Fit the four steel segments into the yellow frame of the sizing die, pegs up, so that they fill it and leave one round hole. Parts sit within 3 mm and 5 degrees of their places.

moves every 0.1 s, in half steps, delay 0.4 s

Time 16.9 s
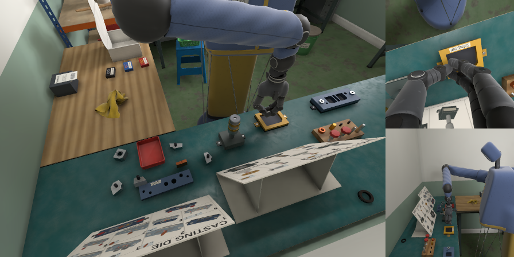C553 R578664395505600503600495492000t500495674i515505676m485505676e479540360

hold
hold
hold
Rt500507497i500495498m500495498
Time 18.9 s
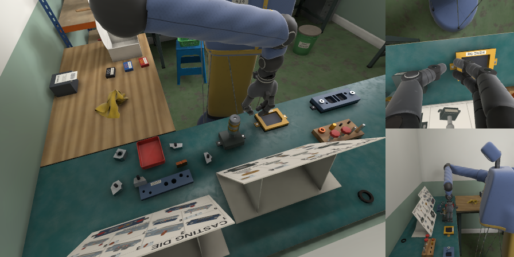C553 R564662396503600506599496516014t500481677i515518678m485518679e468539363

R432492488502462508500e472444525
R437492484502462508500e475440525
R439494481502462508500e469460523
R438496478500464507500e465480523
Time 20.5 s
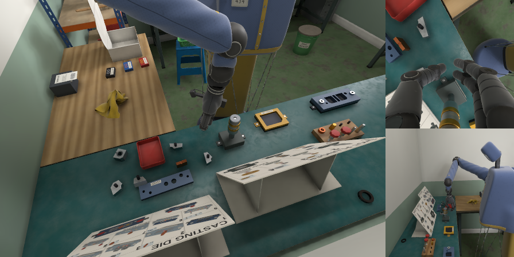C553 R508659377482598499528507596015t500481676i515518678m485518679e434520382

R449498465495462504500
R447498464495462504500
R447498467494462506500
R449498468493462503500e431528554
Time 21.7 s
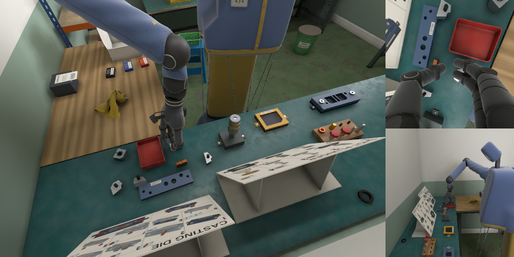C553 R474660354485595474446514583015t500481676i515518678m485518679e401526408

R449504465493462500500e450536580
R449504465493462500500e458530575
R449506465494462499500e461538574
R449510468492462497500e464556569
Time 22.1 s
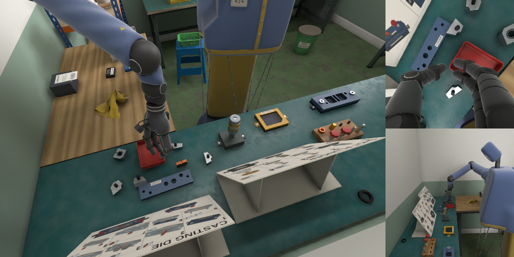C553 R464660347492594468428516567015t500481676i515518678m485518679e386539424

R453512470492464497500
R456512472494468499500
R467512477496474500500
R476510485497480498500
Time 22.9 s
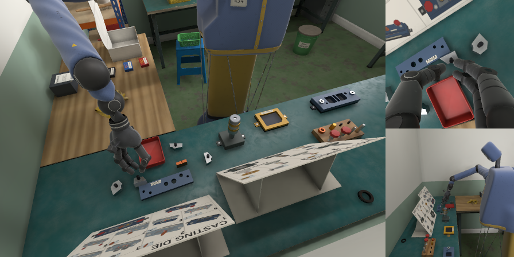C553 R443666332511592462404520520015t500481676i515518678m485518679e373552447

hold
hold
hold
R503496502
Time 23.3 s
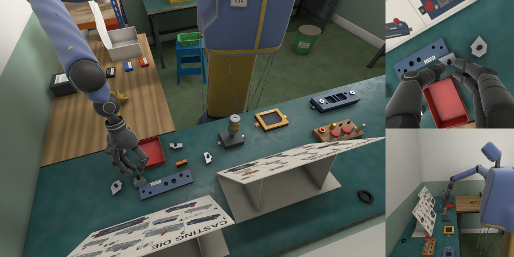C553 R442666332514591462404521517015t500481676i515518678m485518679e372553449

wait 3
R504500500498500499500
R504506500497500498500
R506510499497500498500
R505512496
R506514494
R506514494
R504510498
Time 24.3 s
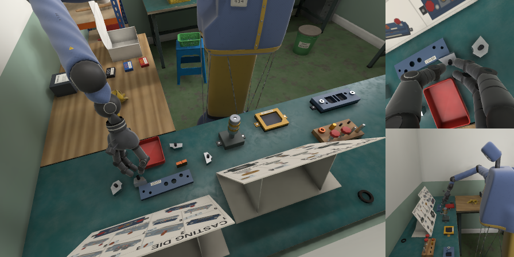C553 R443667332514591461404522517015t500481676i515518678m485518679e372553450

R503504499
R503500499
hold
hold
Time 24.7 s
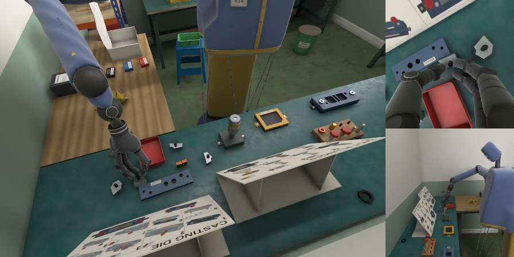C553 R443671330515590460404523516015t500481676i515518678m485518679e373554448

hold
Rt500505500i500495500m500494499
hold
Ri500495500m500494500
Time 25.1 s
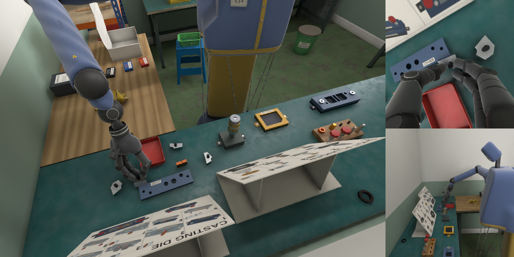C553 R443672330515590460404523516015t500481676i515518678m485518679e373555447

Rt500505500i500494500m500495500
Ri500499499m500495500
Rt500501500i500498499m500498500
Rt500507497i500493497m500496498
Rt500513493i500486494m500491495
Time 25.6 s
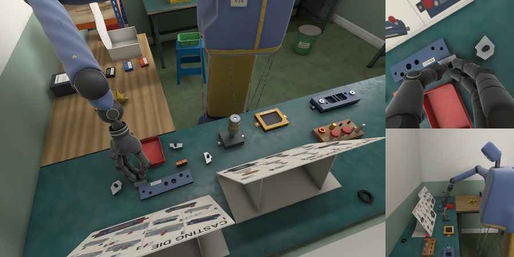C553 R443672330515590460404523516006t500485676i515514679m485512678e373555447

Rt500519490i500482492m500487493
R501496503t500517491
R501494503t500516492i500482492m500493497
R502492501t500515493
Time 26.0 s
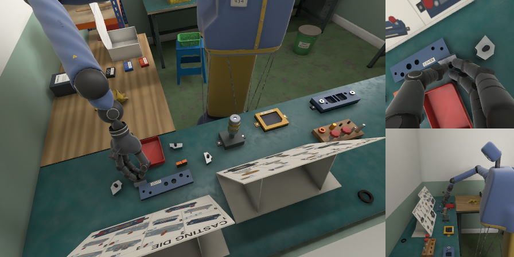C553 R443672330515590460404523516001t500487676i515513678m485508677e373555447

R503488502i500481492
R503486502
R502482501505500503500
R503478499517500506500
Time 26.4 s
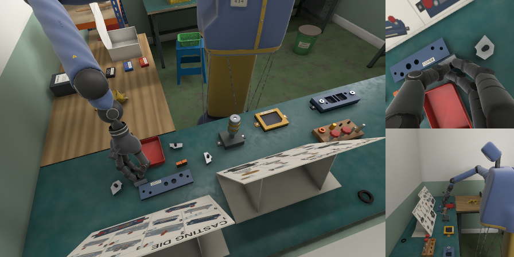C553 R443672330515590460404523516000t500490675i515513678m485501674e373555447

R505474496525500509500
R505474496529500511500e540458421
R504474498529500514500e545456417
R504472498529500514500
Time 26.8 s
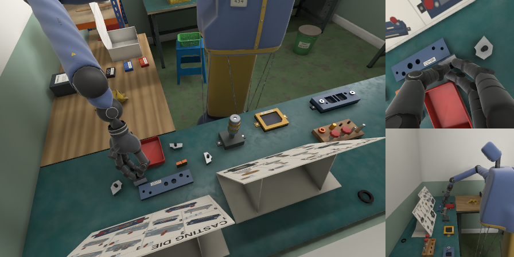C553 R443670330514592463404521517000t500490675i515513678m485501674e373554447

R504474498530500512500
R504478498530502512500
R504480498524502510500
R506486499
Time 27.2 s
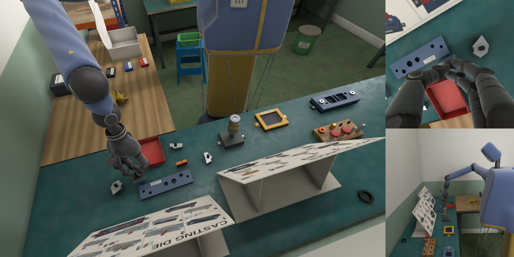C553 R443665330507598482403511520000t500490675i515513678m485501674e380546432

hold
hold
hold
hold
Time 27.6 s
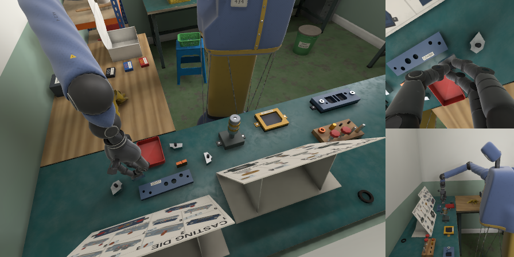C553 R444662329500600499402501522000t500490675i515513678m485501674e390540418

R519490514500506500500
R539484532499514502500
R563476551499522502500
R578472560499526502500e503492499
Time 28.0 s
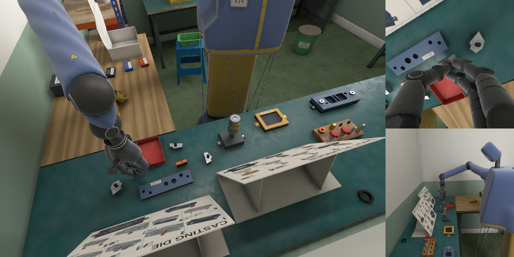C553 R444662329500600500402500521000t500490675i515513678m485501674e391539416

R585472567500530500500e504490498
R590472568500532500500e508492491
R590474571500532500500e511494486
R590474571502530501500e520474479
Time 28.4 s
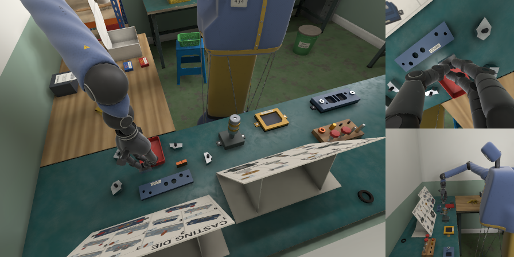C553 R451660335499600499405500530000t500490675i515513678m485501674e391539417

R592474572503532499500e530458474
R591472569503532499500e532462471
R591474569501532498500e534474469
R593474570500532500500
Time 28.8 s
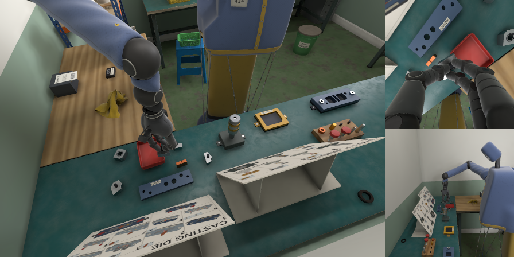C553 R471654351498600498415499553000t500490675i515513678m485501674e392536416

R592474572502532501500e543476458
R590472571503530499500e556450460
R591474569503530499500e564444458
R593474570501532498500e564458458
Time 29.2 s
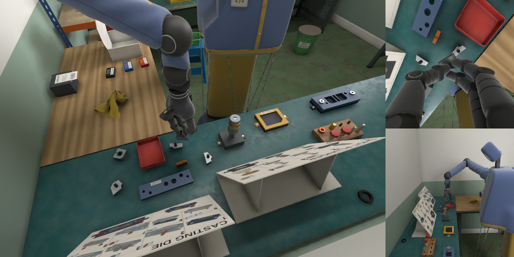C553 R490649365498600499430499571000t500490675i515513678m485501674e399528409

R597480568501534498500e571474450
R596482562503534499500i500480491e582480445
R601492554503534499500e593488438
R608502546503536499500e605494434
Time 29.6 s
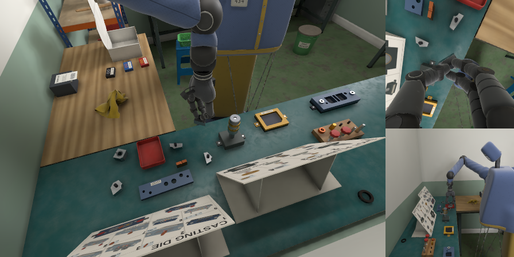C553 R509644380497600500448499585000t500490675i515513678m485501674e412518399

R611516537502536501500e616506428
R611524530500536500500e613520432
R610532520501534498500e611530440
R609540511501534498500e610538444
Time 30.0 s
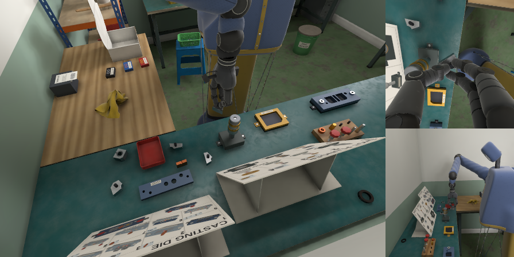C553 R529642392497600500471499596000t500490675i515513678m485501674e431512387

R606546505501534498500e606546451
R603550501501534498500e602554458
R599550496501534498500e595558465
R593548495500532500500e583552469
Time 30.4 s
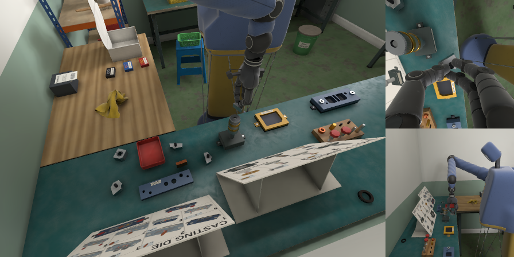C553 R551648397496600502497498600000t500490675i515513678m485501674e458514372

R576540496498524499500e568546479
R558528498498518499500e545534485
R531512500e519520493
R511502502e499508497
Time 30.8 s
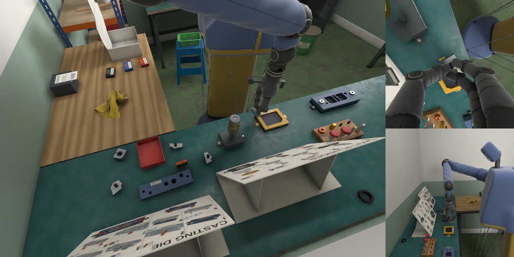C553 R572659396497600504522497598000t500490675i515513678m485501674e482524363

Re493502500
hold
Rt500514494
hold
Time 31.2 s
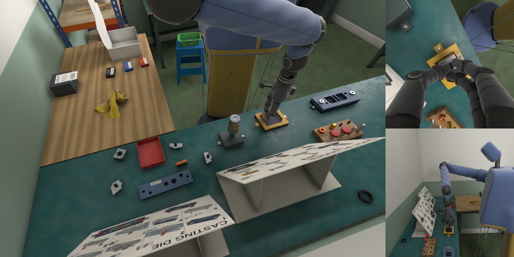C553 R582665396497600504532497595000t500490675i515513678m485501674e495531359

hold
R504502500501502498500
R503506499
R503512499501500498500
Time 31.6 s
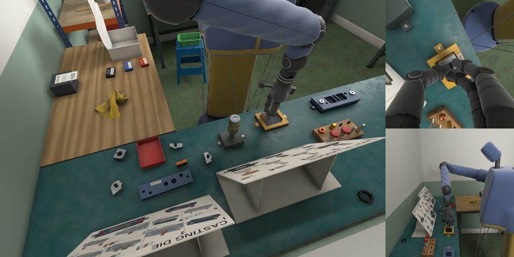C553 R582665396497600504532497595000t500490675i515513678m485501674e495531359

R502514501
R500512504498498499500
R497506508494498499500
R497504508494498499500
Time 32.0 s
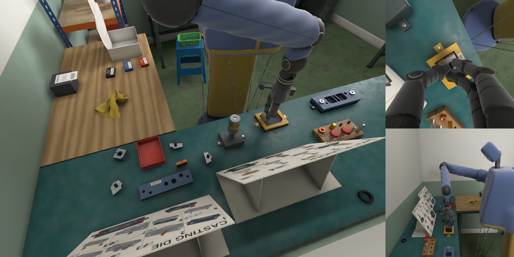C553 R582666395498600504533497594000t500490675i515513678m485501674e494533359

R499502506494496499500
hold
hold
hold
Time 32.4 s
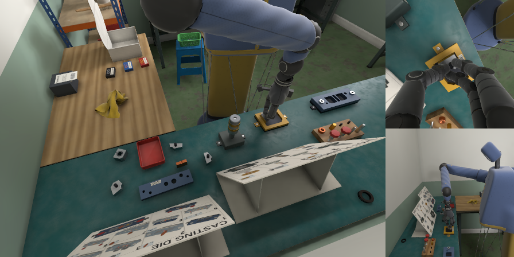C553 R582669396499600502531498595000t500490675i515513678m485501674e493535359

R502498501t500507497i500489496m500497499
Rt500501500i500499500m500499500
Rt500499500i500501500m500502500
Rt500498500i500503500m500503500
Rt500497499i500504499m500504499
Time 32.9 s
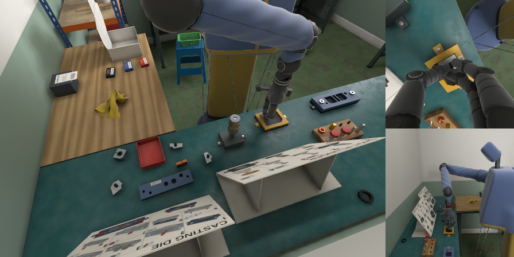C553 R582669396500600500530500595000t500490675i515513678m485501674e494535359

Rt500495499i500505499m500509501
Rt500494500m500511502
Rt500496501i500501500m500510503
Ri500499500m500507503
